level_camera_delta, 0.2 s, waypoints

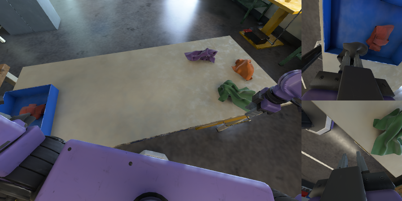R 470 500 228, 0 100 -1, 41 1 91, 30. L -620 487 167, 1 100 1, -26 0 96, 15. Base. Head 12 60. Camera 1466, 0 87 50, 100 0 0

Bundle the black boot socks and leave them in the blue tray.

R500500500 L458510474500498501494 B500500500
